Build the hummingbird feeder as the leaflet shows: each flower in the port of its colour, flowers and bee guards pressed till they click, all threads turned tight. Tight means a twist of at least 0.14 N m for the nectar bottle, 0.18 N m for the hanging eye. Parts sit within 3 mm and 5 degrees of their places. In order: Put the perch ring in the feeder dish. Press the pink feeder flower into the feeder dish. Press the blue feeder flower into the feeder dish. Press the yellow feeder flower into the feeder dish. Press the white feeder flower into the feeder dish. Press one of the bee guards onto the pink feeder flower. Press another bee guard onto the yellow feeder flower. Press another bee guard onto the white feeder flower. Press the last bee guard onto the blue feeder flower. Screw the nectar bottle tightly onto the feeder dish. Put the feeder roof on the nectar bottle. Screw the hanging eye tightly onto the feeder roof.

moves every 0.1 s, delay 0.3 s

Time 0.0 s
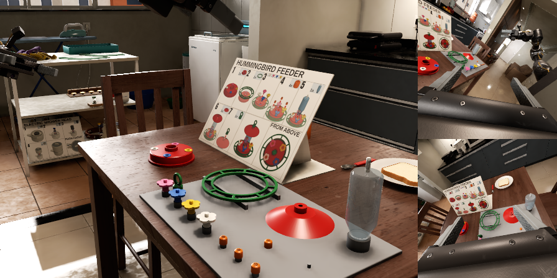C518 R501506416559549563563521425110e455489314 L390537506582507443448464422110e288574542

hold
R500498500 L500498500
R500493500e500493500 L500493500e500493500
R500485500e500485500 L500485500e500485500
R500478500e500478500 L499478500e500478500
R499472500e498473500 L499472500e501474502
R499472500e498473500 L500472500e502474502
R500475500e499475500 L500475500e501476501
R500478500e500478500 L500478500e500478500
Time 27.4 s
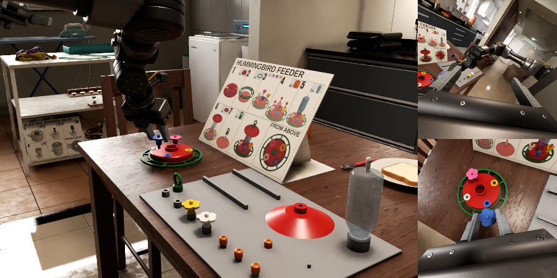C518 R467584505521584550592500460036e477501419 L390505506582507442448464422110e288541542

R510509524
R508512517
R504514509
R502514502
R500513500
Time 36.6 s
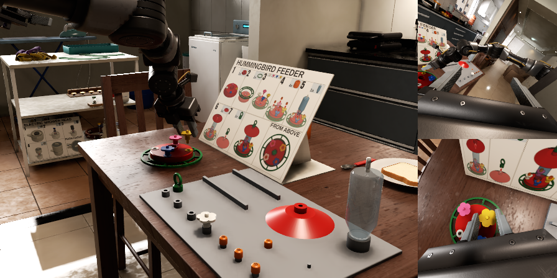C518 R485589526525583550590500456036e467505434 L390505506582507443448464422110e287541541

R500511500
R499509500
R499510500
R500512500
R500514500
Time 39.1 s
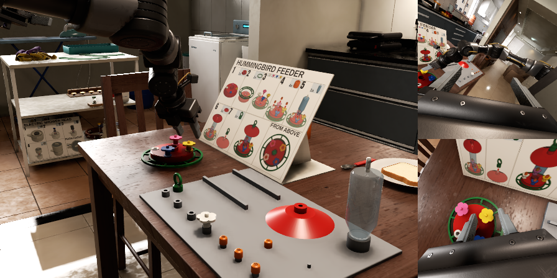C518 R487584518528583549587500450047e471503429 L390505506581507442448464422110e287541541

R507504441499512500500e518497458
R507505441499512500500
R508504441499511500500
R508504441499512501500
R508504440500512501500
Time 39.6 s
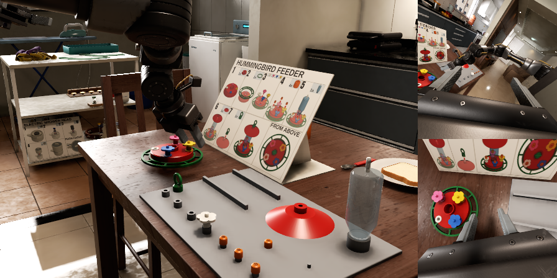C518 R490585490537583542575500434047e481502407 L390505506581507442448464422110e288541542

R508504440500512500500
R507504441499512500500
R507504441499512500500
R507504442499512501500e502496459
R507504441499511500500e501494457
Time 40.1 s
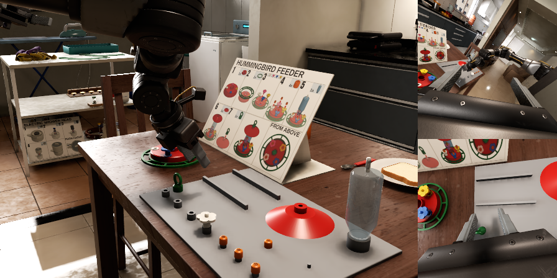C518 R494587460545583534560500420047e486502385 L390505506581507442448464422110e288541542

R507503442500511500500
R507503442500512500500
R506503449499511500500
R505503459499508501500
R503502473500505500500
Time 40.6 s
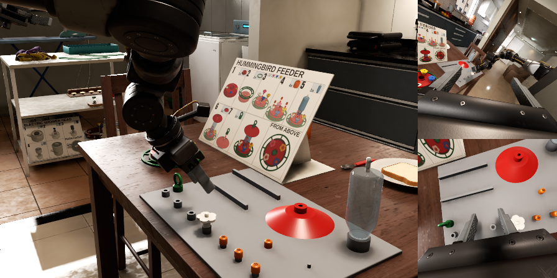C518 R498589435550583525545500411047e485500364 L390505506581507442448464422110e288541542

R502500487500503500500
hold
hold
hold
R501510501500499500500
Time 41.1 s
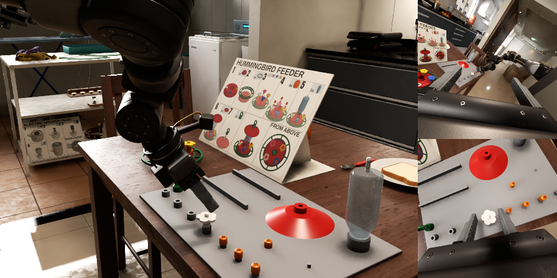C518 R499589422551583521537500407047e483500355 L390505506582507442448464422110e288541542

R501520501
R501524500
R500519500
R500511500
hold
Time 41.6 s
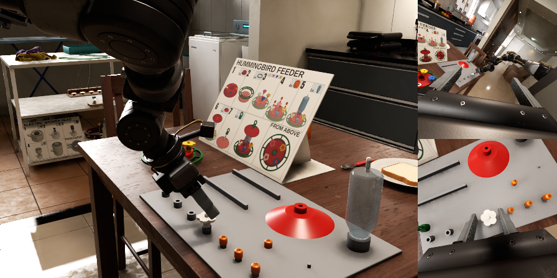C518 R500596423551584521538500408047e483503355 L390505506582507443448464422110e288541542

hold
R499500500500500500460
R500500500500500500460
R500500500500500500460
R500499500500500500460
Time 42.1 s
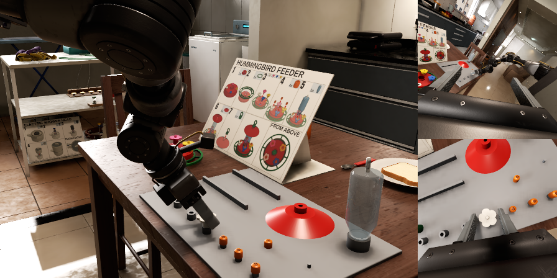C518 R499598423551583521538500408047e483504356 L390505506582507442448464422110e288541542

hold
hold
R500498500
R500490500
R499479501
R498466505500499500500e503483502
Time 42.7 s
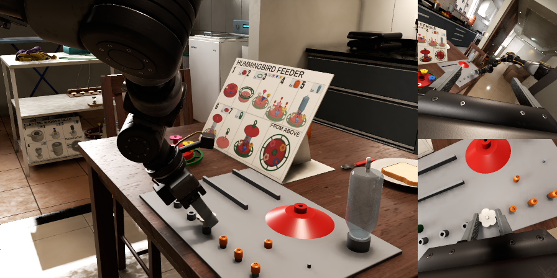C518 R499598423551583521538500408036e483504356 L390505506582507442448464422110e288541542

R495460511500497500500e504480508
R488470528500494500500e507487525
R480486545500491500500e508498543
R476498556499488500500e508504554
R475500558500487500500
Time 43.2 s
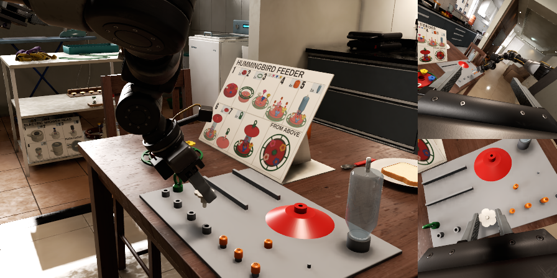C518 R497584428550583524542500409036e484497358 L390505506581507442448464422110e288541542

R475501556500488500500
R474501556500488500500
R474501556500488500500
R475500556500488500500e494504547
R475500556501488500500e492502545
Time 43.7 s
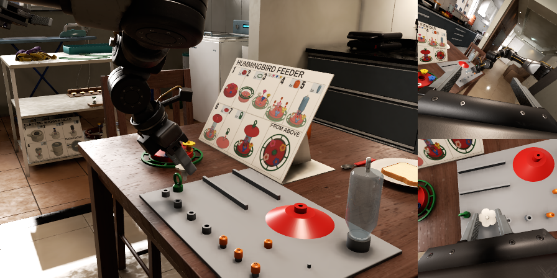C518 R484583458544583534561500421036e486500384 L390505506582507443448464422110e288541542

R474500557501487500500
R474501555500487500500
R474500556500487500500
R474501555500488500500
R474501555501488500500
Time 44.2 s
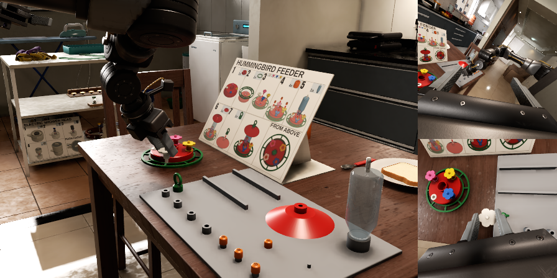C518 R471584486536584542577500436036e481502407 L390505506582507443448464422110e288541542

R475500554501488500500e480500539
R476500553501488500500
R479499545501490500500
R484500533500493500500
R492499518500496500500
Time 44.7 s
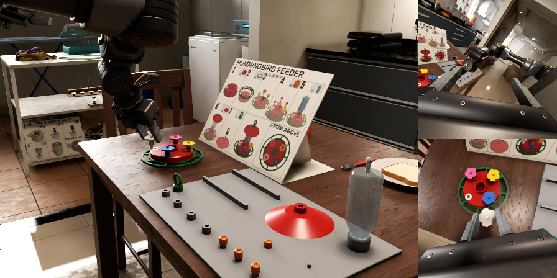C518 R460584511527583548587500451036e472503427 L390505506582507443448464422110e288541541

hold
R500500500
hold
hold
R504502508
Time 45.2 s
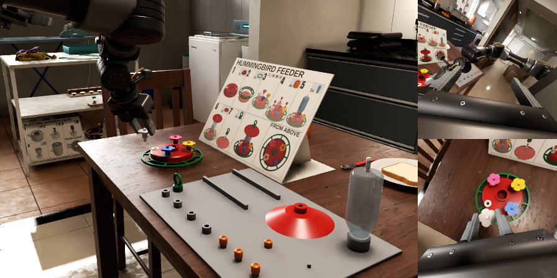C518 R455584520524583550590500457036e467504434 L390505506582507442448464422110e288541541

R509504517501500500500
R513506523
R513508523
R509511517
R505514509
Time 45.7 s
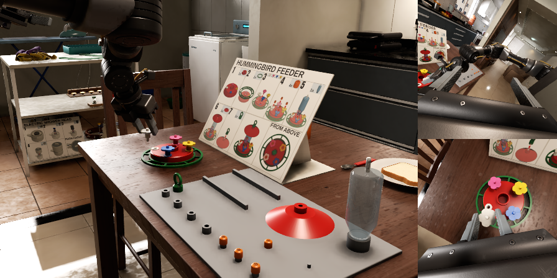C518 R459586526524583550590500457036e465505437 L390505506582507443448464422110e288541541

R501515503
R500514500
R500511499
R500509500
R500509500
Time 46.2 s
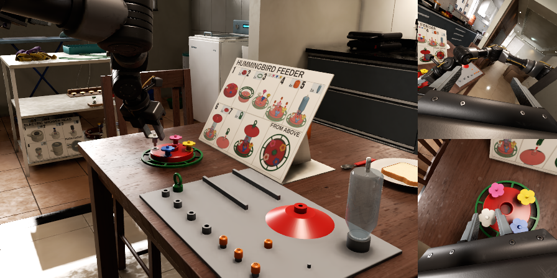C518 R461592530524583550590500457036e461509440 L390505506582507443448464422110e288541541

R500511500
R500512500
R500514500
R500514500
R500510500
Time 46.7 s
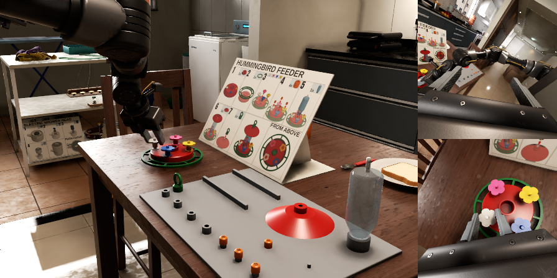C518 R461595530524582551590500457036e460511440 L390505506582507442448464422110e288541541

R500505499
R500501499
R500500499
hold
hold
